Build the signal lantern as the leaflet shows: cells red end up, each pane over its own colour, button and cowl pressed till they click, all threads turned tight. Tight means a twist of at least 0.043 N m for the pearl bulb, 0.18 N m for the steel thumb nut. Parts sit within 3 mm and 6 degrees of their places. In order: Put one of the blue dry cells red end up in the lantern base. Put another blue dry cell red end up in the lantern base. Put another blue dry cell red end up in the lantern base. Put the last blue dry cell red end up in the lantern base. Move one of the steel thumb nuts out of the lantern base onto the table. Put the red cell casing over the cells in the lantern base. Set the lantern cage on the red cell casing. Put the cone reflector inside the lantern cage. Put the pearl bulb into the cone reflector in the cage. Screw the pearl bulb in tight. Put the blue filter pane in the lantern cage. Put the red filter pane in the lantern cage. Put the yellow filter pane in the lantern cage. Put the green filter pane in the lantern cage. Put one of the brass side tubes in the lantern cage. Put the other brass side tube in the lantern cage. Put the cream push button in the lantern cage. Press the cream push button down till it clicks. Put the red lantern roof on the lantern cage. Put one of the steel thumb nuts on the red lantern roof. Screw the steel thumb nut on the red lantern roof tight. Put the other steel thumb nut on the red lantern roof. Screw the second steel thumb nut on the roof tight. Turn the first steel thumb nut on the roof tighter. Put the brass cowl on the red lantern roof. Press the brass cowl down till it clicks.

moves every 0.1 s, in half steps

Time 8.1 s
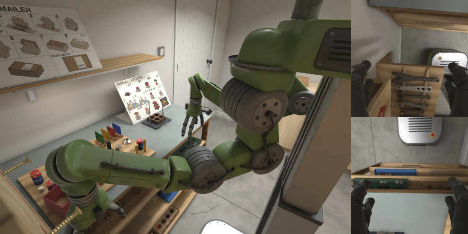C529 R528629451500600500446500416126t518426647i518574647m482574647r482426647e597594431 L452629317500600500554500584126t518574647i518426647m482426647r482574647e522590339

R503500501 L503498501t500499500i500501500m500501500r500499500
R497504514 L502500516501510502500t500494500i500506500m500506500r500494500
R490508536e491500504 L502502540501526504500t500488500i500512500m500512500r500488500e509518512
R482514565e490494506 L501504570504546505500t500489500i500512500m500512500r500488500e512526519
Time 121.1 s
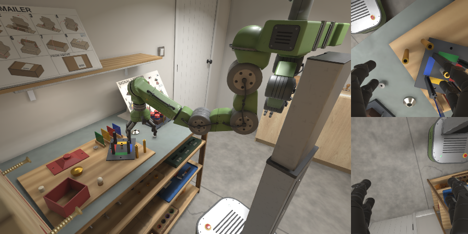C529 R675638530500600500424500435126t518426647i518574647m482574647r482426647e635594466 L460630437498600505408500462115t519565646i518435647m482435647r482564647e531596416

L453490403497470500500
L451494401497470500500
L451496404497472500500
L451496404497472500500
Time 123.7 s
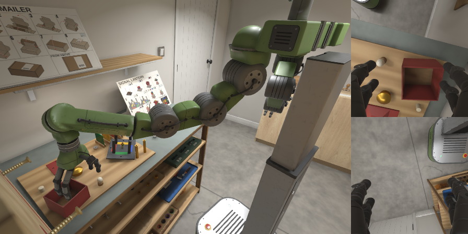C529 R674638529500600500424500435126t518426647i518574647m482574647r482426647e635594466 L420630363500600500461500408115t519565646i518435647m482435647r482565647e493579385

Le506478501
Le506478501
hold
hold
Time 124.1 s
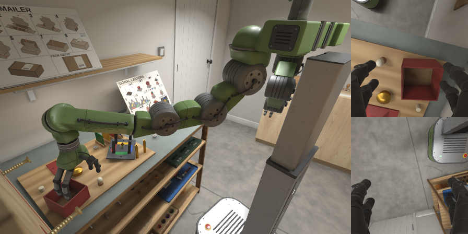C529 R675638529500600500424500435126t518426647i518574647m482574647r482426647e635594466 L420630363500600500461500408115t519565646i518435647m482435647r482565647e494577385

B502503500
B509513500
B518526500
B523532500
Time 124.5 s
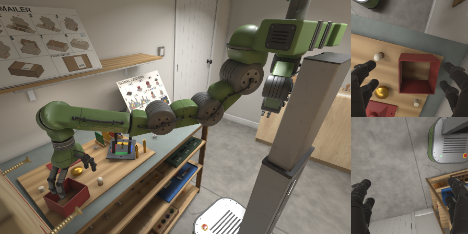C529 R669638529499600500424499435126t518426647i518574647m482574647r482426647e629594466 L414628362499600500461500408115t519565646i518435647m482435647r482565647e488577384

B520528500
B512516500
hold
hold
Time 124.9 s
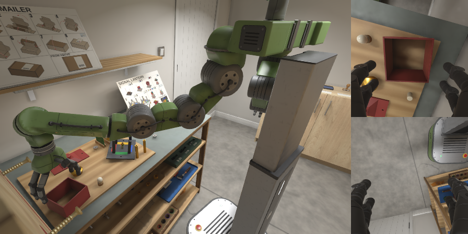C529 R657637528501600500424501435126t518426647i518574647m482574647r482426647e620594465 L402631361501600500461501408115t519565646i518435647m482435647r482565647e478577384

hold
hold
hold
hold
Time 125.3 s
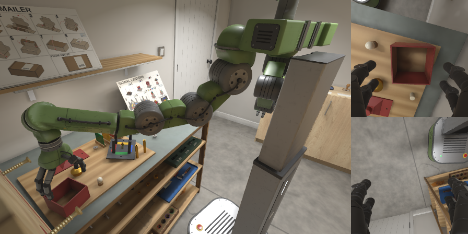C529 R661638528500600500424500435126t518426647i518574647m482574647r482426647e621594465 L406629362500600500461500408115t519565646i518435647m482435647r482565647e479577384

hold
hold
hold
hold
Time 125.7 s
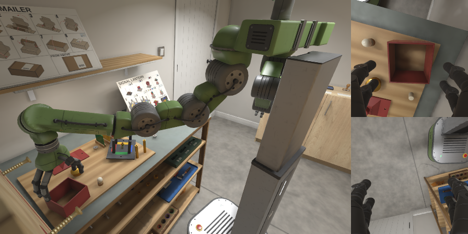C529 R659638528500600500424500435126t518426647i518574647m482574647r482426647e620594465 L405630361500600500461500408115t519565646i518435647m482435647r482565647e478577384

L507506502
L503522500
L500526500
L500520497
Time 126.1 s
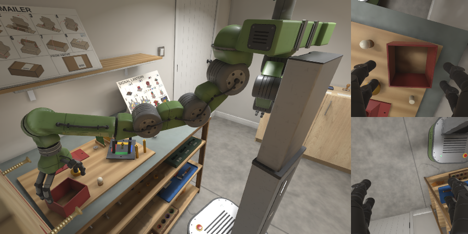C529 R659638528500600500424500435126t518426647i518574647m482574647r482426647e620594465 L405634362500600500461500408115t519565646i518435647m482435647r482565647e479578384

L503510500
hold
hold
R503500500
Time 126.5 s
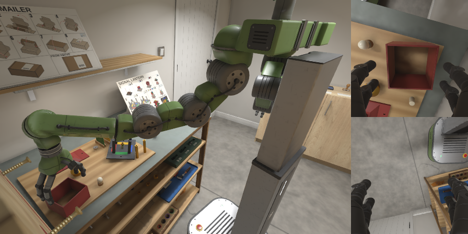C529 R660638528500600500424500435126t518426647i518574647m482574647r482426647e620594465 L406635362500600500461500408115t519565646i518435647m482435647r482565647e479579384

hold
L502498499
L500498497
hold
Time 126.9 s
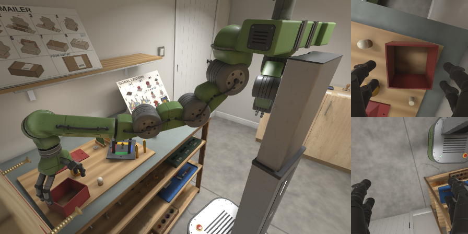C529 R659638528500600500424500435126t518426647i518574647m482574647r482426647e620594465 L405635361500600500461500408115t519565646i518435647m482435647r482565647e479579384

hold
L503498500
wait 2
L503516498
L505534496498502501500
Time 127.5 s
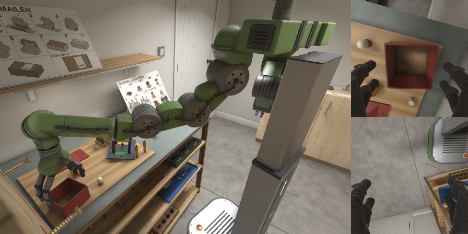C529 R659638528500600500424500435126t518426647i518574647m482574647r482426647e620594465 L405636361500600500461500408115t519565646i518435647m482435647r482565647e479579383

L505540496
L503534498
L502518499501500502500
hold
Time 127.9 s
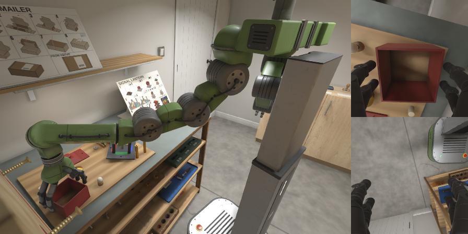C529 R659638528500600500424500435126t518426647i518574647m482574647r482426647e620594465 L405643361500600500460500408115t519565646i518435647m482435647r482565647e479582383

hold
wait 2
L503498500
L504498502
hold
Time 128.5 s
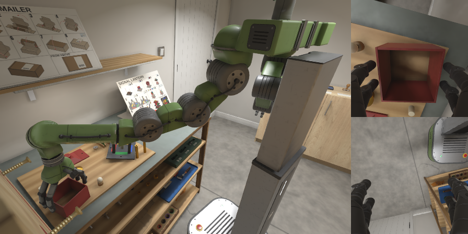C529 R659638528500600500424500435126t518426647i518574647m482574647r482426647e620594465 L405643361500600500460500408115t519565646i518435647m482435647r482565647e479582383

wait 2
Lt500495500i500505500m500506500r500494500
Lt500489500i500511500m500511500r500489500
Lt500489500i500512500m500512500r500488500
Lt500492500i500510500m500505500r500495500
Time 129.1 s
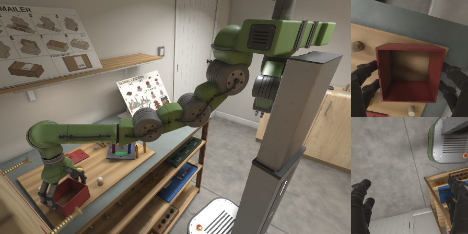C529 R659638528500600500424500435126t518426647i518574647m482574647r482426647e620594465 L405643361500600500460500408098t519557646i518443647m482443646r482557646e479582383

Lt500505500i500501500
Lt500499501i500509501m500511501r500489501
Lt500492502i500518501m500520501r500481501
Lt500486502i500523501m500524501r500475501
Lm500523500
Lt500488501r500475500
Li500521500
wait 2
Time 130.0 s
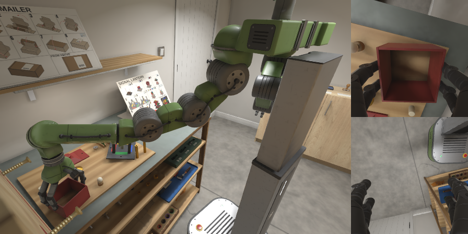C529 R659638528500600500424500435126t518426647i518574647m482574647r482426647e620594465 L405643361500600500460500408096t519557647i518446647m482445647r482557647e479582384

L503490500
L504482502
L507472510
L514466525
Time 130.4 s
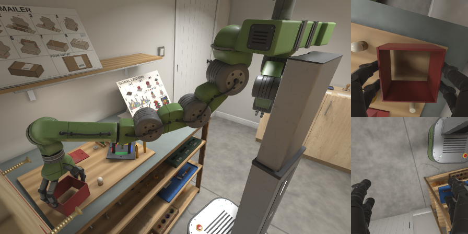C529 R659638528500600500424500435126t518426647i518574647m482574647r482426647e620594465 L406640362500600500460500408096t519557647i518446647m482445647r482557646e480582384

L523458550500502500500
L532454571500504500500
L536450586
L538448589500504500500
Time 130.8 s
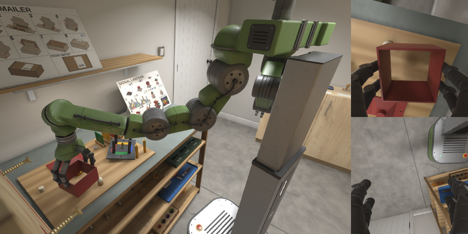C529 R659638528500600500424500435126t518426647i518574647m482574647r482426647e620594465 L412631377499600500459499409096t519557647i518446647m482445647r482557647e485586391

L540448591502504499500
L539448593502504499500
L539450593502504499500
L538450595502504499500
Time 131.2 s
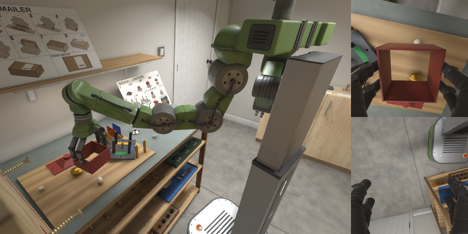C529 R659638528501600500424500435126t518426647i518574647m482574647r482426647e620594465 L420621395498600500456499410096t519557647i518446647m482445647r482557647e492585400

L538454595502504499500
L537458598
L537466600502504499500
L535472604
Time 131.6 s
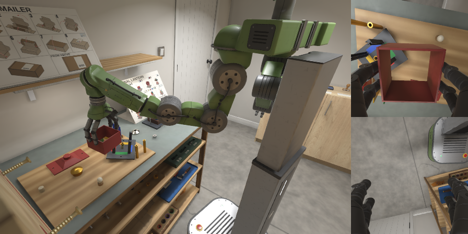C529 R659638528500600500424500435126t518426647i518574647m482574647r482426647e620594465 L427613416498600500454499411096t519557647i518446647m482445647r482557647e498580408

L535476604
L535478604500502500500
L535482604500504500500
L533484606502504499500
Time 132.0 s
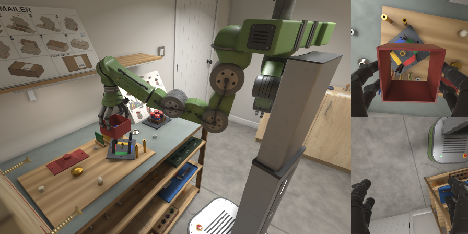C529 R659638528500600500424500435126t518426647i518574647m482574647r482426647e620594465 L433610437498600500452499412096t519557647i518446647m482445647r482557647e503577417

L534482603
L534480603503502500500
L537480600501504502500
L540480601
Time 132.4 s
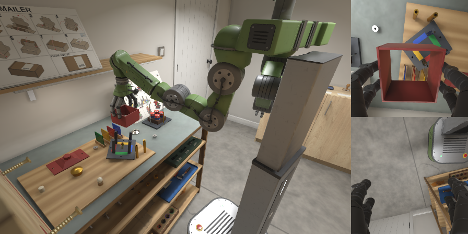C529 R659638528500600500424500435126t518426647i518574647m482574647r482426647e620594465 L440606459498600500450499413096t519557647i518446647m482445647r482557647e505573425

L543478598502502499500
Re500502500 L546476596502502499500e513466540
L549472593502504499500
L554470592
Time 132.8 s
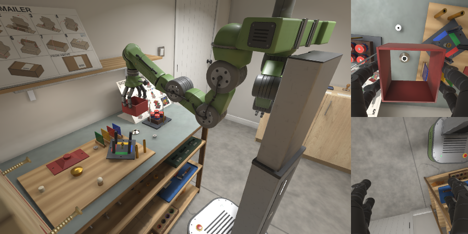C529 R659638528500600500424500435126t518426647i518574647m482574647r482426647e620594465 L450601479499600500449500414096t519557647i518446647m482445647r482557647e508567434

L555474591
L555472591501502502500
L555474591501504502500
L555478591503504500500
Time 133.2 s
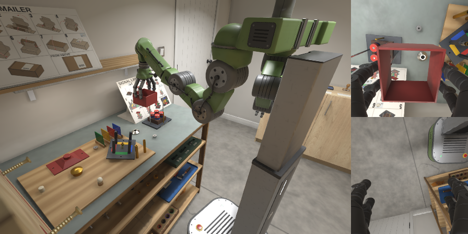C529 R659638528500600500424500435126t518426647i518574647m482574647r482426647e620594465 L461597498498600500447499415096t519557647i518446647m482445647r482557647e510564444

L554484590502504499500
L551492589502504499500
L544508580502504499500
L534524567502504499500
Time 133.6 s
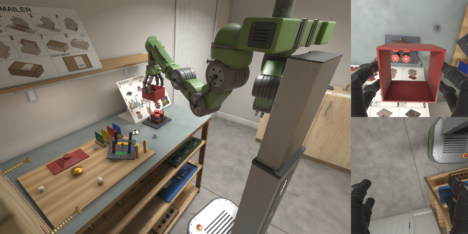C529 R660638528500600500424500435126t518426647i518574647m482574647r482426647e620594465 L471597516499600500445500416096t519557647i518446647m482445647r482557647e512562455

L522542549
L513552533500502500500
L505552516499502498500
L501540504502502499500
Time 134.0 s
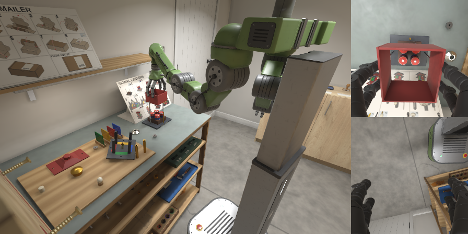C529 R660638528500600500424500435126t518426647i518574647m482574647r482426647e620594465 L474607523500600499444499417096t519557647i518446647m482445647r482557647e512569461

L500522497
hold
hold
hold
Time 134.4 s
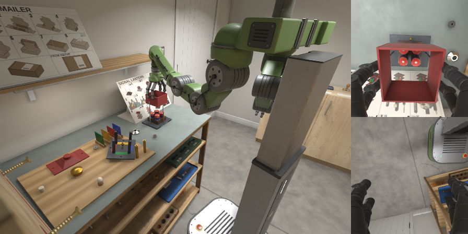C529 R660638528500600500424500435126t518426647i518574647m482574647r482426647e620594465 L474609523500600500444500417096t519557647i518446647m482445647r482557647e512572461

hold
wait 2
L499498496
hold
L499498496
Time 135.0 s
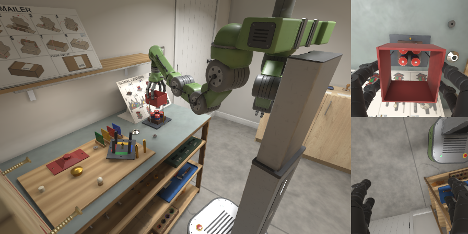C529 R660638528500600500424500435126t518426647i518574647m482574647r482426647e620594465 L473609522500600500444500417096t519557647i518446647m482445647r482557647e512573461

hold
hold
L503520498
L505546496e503528498
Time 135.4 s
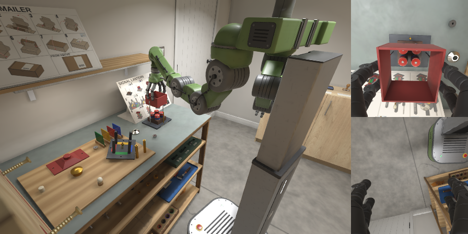C529 R660638528500600500424500435126t518426647i518574647m482574647r482426647e620594465 L473612522500600500444500417096t519557647i518446647m482445647r482557647e512574461

L505564496e507530492
L502566499e507530492
L502570499
L500568497
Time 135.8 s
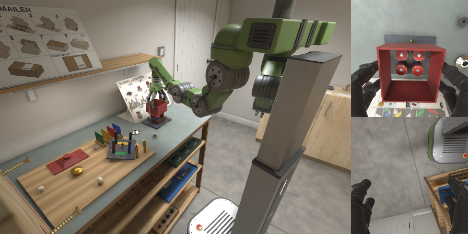C529 R660638528500600500424500435126t518426647i518574647m482574647r482426647e620594465 L474627522500600500444500417096t519557647i518446647m482445647r482557647e514581459

L500556497
L500542497
L500522497
hold
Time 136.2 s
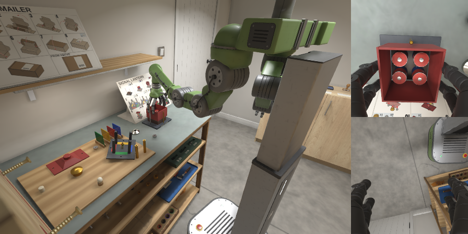C529 R659638528500600500424500435126t518426647i518574647m482574647r482426647e620594465 L474635522500600500444500417096t519557647i518446647m482445647r482557647e514586458

hold
hold
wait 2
L502502499498500501500
L502506499
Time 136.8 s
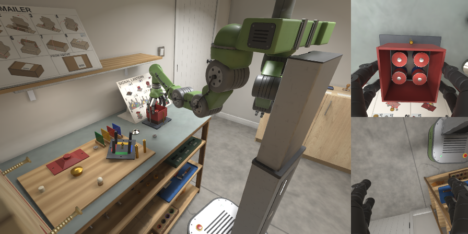C529 R660638528500600500424500435126t518426647i518574647m482574647r482426647e620594465 L474635522500600499444499417096t519557647i518446647m482445647r482557647e514587458

L502508499
L500508497
L500508497
L502508496
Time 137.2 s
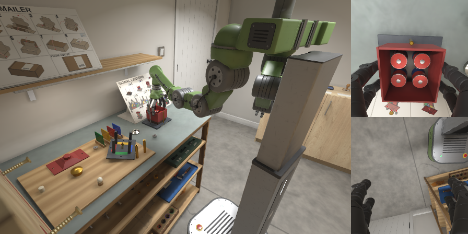C529 R660638528500600500424500435126t518426647i518574647m482574647r482426647e620594465 L474637522499600499444499417096t519557647i518446647m482445647r482557647e514588458

L502508499
L502508499
L500508497
L500508497
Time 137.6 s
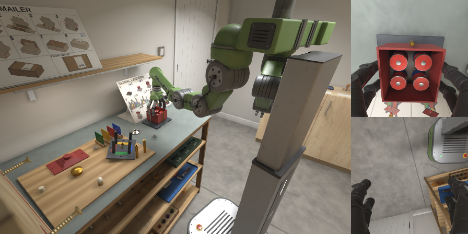C529 R660638528500600500424500435126t518426647i518574647m482574647r482426647e620594465 L474639522499600499444499417096t519557647i518446647m482445647r482557646e514589458

L500510497
L500508497
L500508497
L500508497
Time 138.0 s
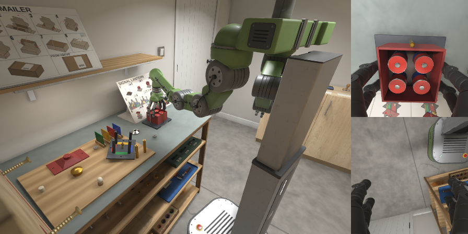C529 R660638528500600500424500435126t518426647i518574647m482574647r482426647e620594465 L474642522499600499444499417096t519557647i518446647m482445647r482557647e515590458

hold
hold
hold
L503500498t500495501i500511501m500512501r500487501
Lt500499500i500500501m500500501r500500501
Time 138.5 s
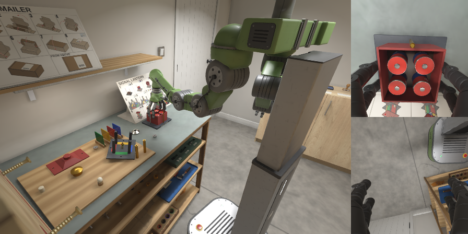C529 R660638528500600500424500435126t518426647i518574647m482574647r482426647e620594465 L474642522499600499444499417097t519558647i518445647m482445647r482557647e515590458

L500498497t500501500i500499500m500499500r500501500
Lt500501500i500499500m500499500r500501500
Lt500502500i500498500m500498500r500502500
Lt500503500i500498500m500498500r500502500
Lt500504500i500495500m500494500r500504500
